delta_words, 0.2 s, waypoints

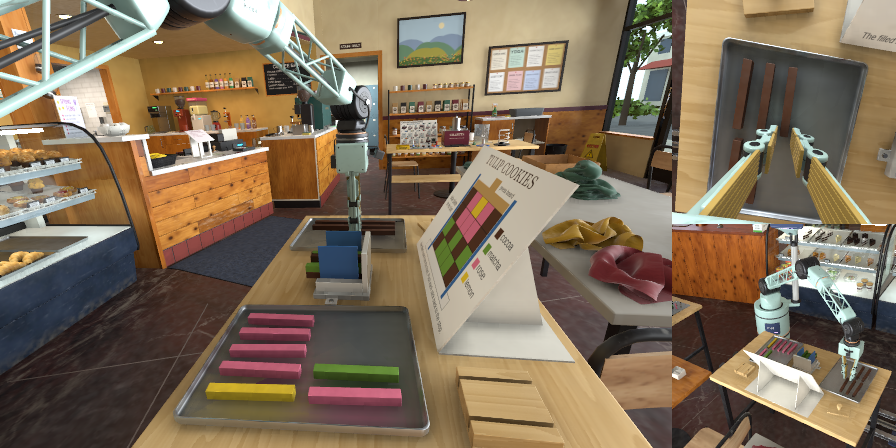R 40 329 922, 0 100 0, -13 0 -99, 25. Base. Camera 367, -2 33 94, 100 5 0

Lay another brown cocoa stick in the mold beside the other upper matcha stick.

R down 6 tipaway 0 B500500500
